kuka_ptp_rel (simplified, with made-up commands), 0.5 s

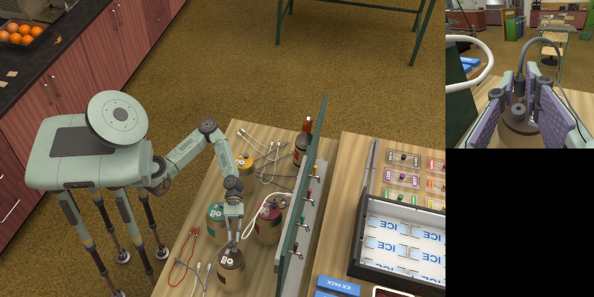R joints -49 100 81 128 22 17 56, 568 -348 286, -6 -99 -14, -100 6 -1, 15. Torso joints 540. Base. Camera 550 -1235 1822, 0 67 -75, 100 -4 -4

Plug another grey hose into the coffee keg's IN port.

PTP_REL {A1 -0.11, A2 -2.09, A3 2.28, A4 0.58, A5 1.53, A6 -0.38, A7 1.57}
GRIP(0.0)
